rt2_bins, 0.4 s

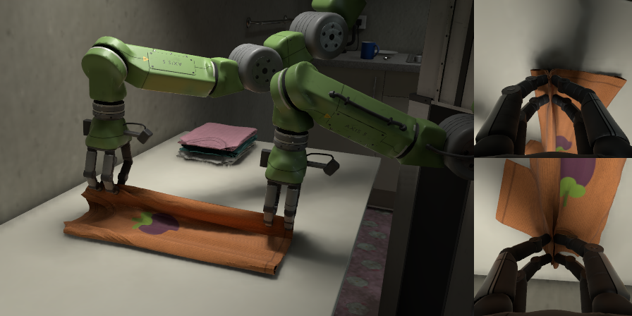R 658 -204 65, 6 -5 -100, 63 77 0, 1, tips 19 -10 143, 18 8 143, -18 8 143, -18 -9 143. L 384 19 39, 5 -5 -100, 63 78 0, 1, tips 18 3 147, 18 -14 147, -18 -12 147, -18 5 147. Base. Camera 783 673 426, -40 -85 -33, -91 42 2

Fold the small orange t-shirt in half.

0 138 144 150 123 122 135 255 128 128 128 128 128 128 128 128 128 128 128 128 132 135 138 122 122 136 255 128 128 128 128 128 128 128 128 128 128 128 128 128 128 128
